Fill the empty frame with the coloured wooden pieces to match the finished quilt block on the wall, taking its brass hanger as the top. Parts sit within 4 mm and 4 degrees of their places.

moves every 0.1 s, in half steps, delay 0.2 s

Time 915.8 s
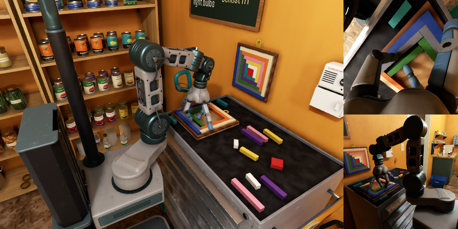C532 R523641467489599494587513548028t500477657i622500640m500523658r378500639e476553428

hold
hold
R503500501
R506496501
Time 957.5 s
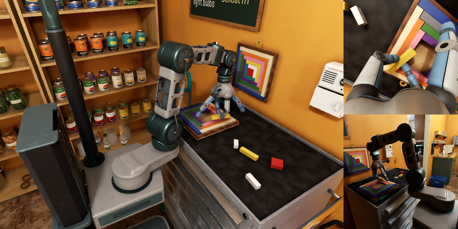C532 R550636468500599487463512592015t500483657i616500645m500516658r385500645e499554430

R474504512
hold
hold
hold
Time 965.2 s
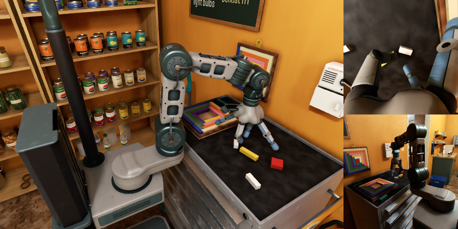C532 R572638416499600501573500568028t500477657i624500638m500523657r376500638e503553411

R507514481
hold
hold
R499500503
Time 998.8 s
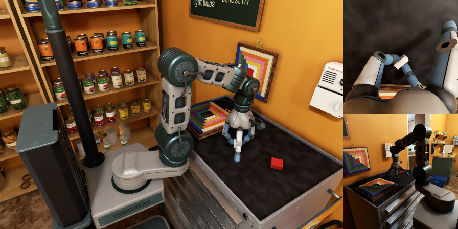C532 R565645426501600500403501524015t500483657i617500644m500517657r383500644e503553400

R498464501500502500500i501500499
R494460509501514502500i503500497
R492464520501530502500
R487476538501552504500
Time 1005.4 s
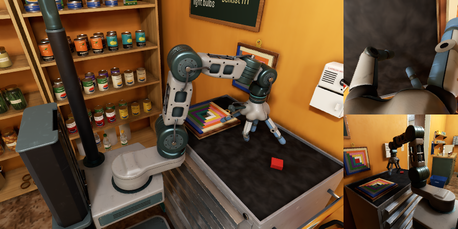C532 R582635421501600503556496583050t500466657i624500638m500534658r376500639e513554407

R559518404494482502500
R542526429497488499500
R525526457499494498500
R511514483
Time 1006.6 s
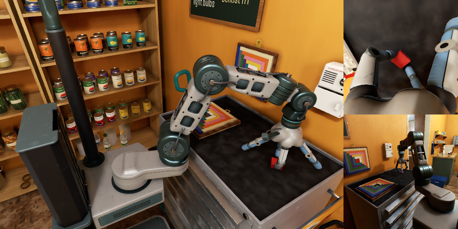C532 R596643396500600500541500591043t500469657i624500638m500531658r376500639e527559398

R500502500t500502499i498500502r502500502
Rt500502499i497500503m500496498r504500503
Ri497500503m500496500r506500505
hold
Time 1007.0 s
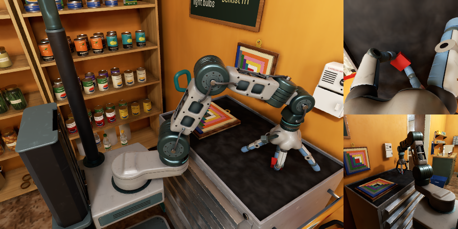C532 R596645396500600500541500591037t500472657i623500639m500528657r377500639e527559398

Ri498500502r504500503
hold
hold
R500480500
R498460504
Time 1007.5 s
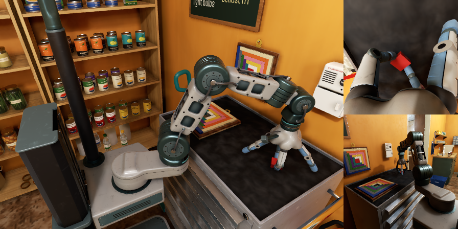C532 R596645396500600500541500591037t500472657i619500642m500528658r384500645e527559398

R486454519500504500500
R470460541498510501500
R449474575498518501500e448484544
R430488601500524500500
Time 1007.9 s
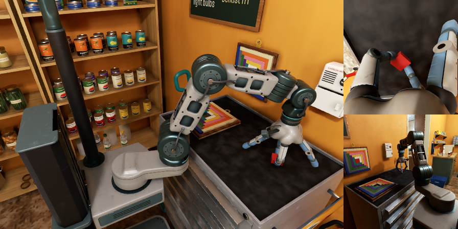C532 R594638399500600500543500590037t500472657i619500643m500528658r384500645e522557400

R421496612500526500500
R421500612500526500500
R421500612501526502500
R421500612501528502500
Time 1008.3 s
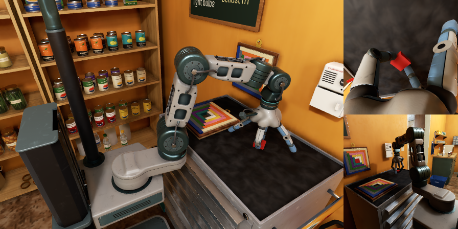C532 R580635420501600499558500581037t500472657i619500643m500528658r384500645e508554411

R421500612501528502500
R421500612501526502500
R421500612501526502500
R422500611501526502500
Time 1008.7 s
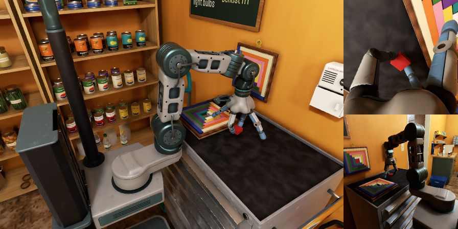C532 R563635444501600500574500567037t500472657i619500643m500528658r384500645e496553420

R424502610501526502500
R427506603500522500500
R443508581500514500500
R462510551503508501500
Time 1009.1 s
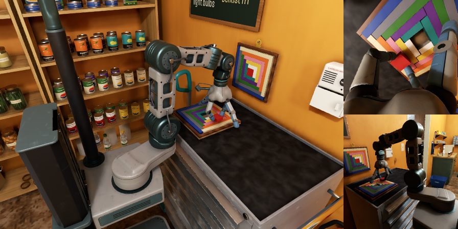C532 R547636468500600499585500552037t500472657i619500643m500528658r384500645e489553428

R484506523
hold
R502500499500500500500
R502500499
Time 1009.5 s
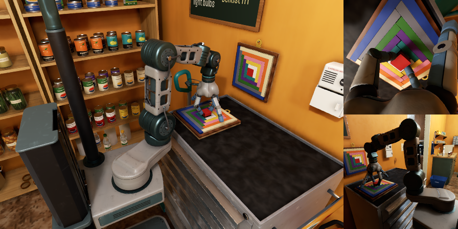C532 R540637478500600500588500547037t500472657i619500643m500528658r384500645e488553431

hold
R500500500
R500506500
R501510502498500501500
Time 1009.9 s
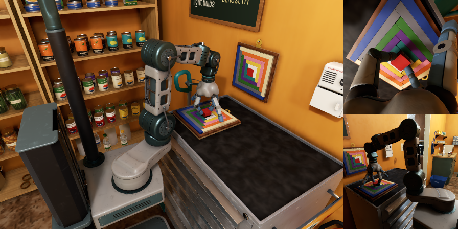C532 R540637478500600500588500547037t500472657i619500643m500528658r384500645e488553431

R501512502
R501512502
hold
R499502498
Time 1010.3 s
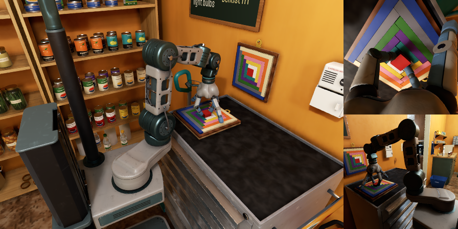C532 R540640478500600499588501547037t500472657i619500643m500528658r384500645e489553432

hold
hold
Rt500501500m500498499
R500500500t500499500m500499500
R500498500t500498500m500502500
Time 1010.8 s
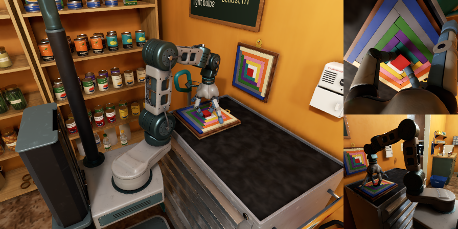C532 R540640478500600499588500547037t500472657i619500643m500528658r384500645e489553432

R500496500t500496500m500505500
R500488500t500494500i501500499m500508500r498500498
R500480500t500496500i503500497m500506500r495500496
R500472500i504500496m500503500r494500495
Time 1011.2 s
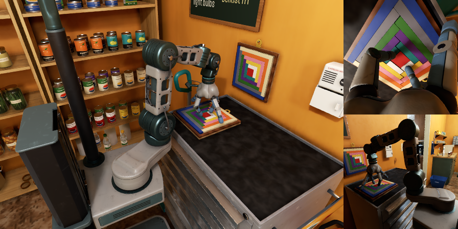C532 R540639478500600499588501547045t500467657i619500643m500532658r384500644e489553432

R500472500
R500482500r496500497
Ri501500499r497500498
R500498500i501500499
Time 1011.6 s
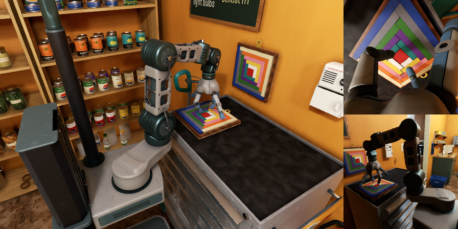C532 R540634478500600499588501547050t500465657i623500639m500535658r378500640e488553431

hold
R500496500t500494500m500505499
R500478500t500482500m500517499
R497456495t500479500m500521500
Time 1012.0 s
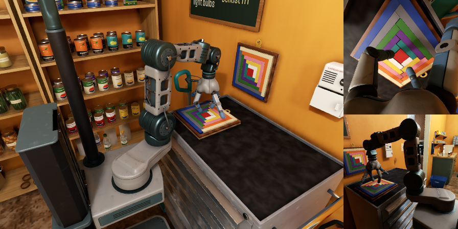C532 R540633478500600499588501547052t500464657i624500638m500536658r376500638e488553431

R477436477m500517500
R459428455
R440434439e431504447
R436448432500500500500
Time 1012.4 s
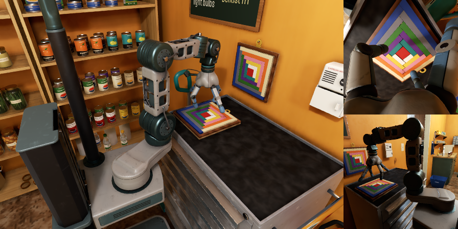C532 R535621474500600499588500547092t500444657i624500638m500555658r376500638e482553425

R443462442
R459474455
R477488477499500503500
hold
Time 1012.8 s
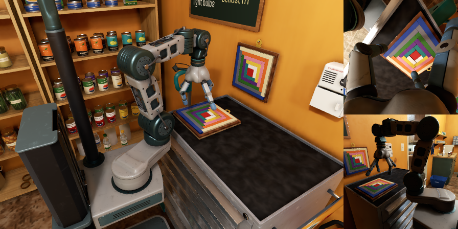C532 R524612461501600500588499547094t500443657i624500638m500557657r376500638e469555415

hold
hold
hold
hold
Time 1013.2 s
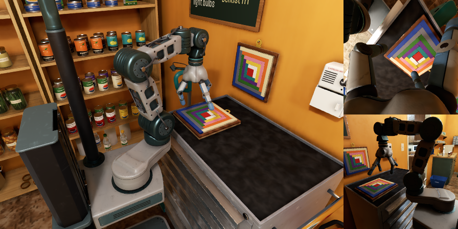C532 R523612461500600500588500547094t500443657i624500638m500557657r376500638e468555414

hold
hold
hold
hold
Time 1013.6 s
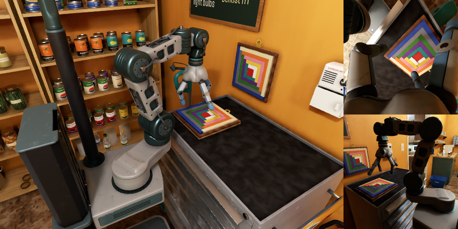C532 R523612461500600500588500547094t500443657i624500638m500557657r376500638e468555414

hold
hold
hold
hold
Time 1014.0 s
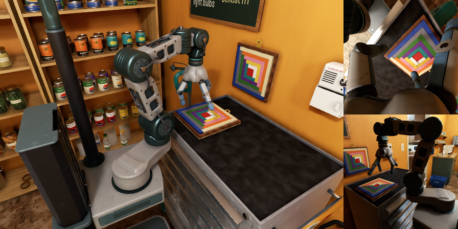C532 R523612461500600500588500547094t500443657i624500638m500557657r376500638e468555414

done
